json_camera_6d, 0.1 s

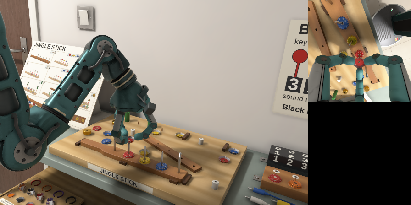R -67 100 704, -5 94 33, -100 -2 -10, 25, tips 0 -22 136, 17 10 136, -18 10 136. Base. Camera 414, 5 -94 -33
{"arm": {"position": [-0.067, 0.100, 0.704], "rotation": [0.085, 0.330, -0.940, -0.995, -0.021, -0.097], "gripper": 0.025, "thumb": [0.000, -0.022, 0.136], "index": [0.017, 0.010, 0.136], "middle": [-0.018, 0.010, 0.136]}, "base": [0.000, 0.000, 0.000]}

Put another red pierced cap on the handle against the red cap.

{"arm": {"position": [-0.067, 0.109, 0.706], "rotation": [0.085, 0.330, -0.940, -0.995, -0.020, -0.097], "gripper": 0.010, "thumb": [0.000, -0.017, 0.133], "index": [0.013, 0.005, 0.133], "middle": [-0.014, 0.006, 0.133]}, "base": [0.000, 0.000, 0.000]}
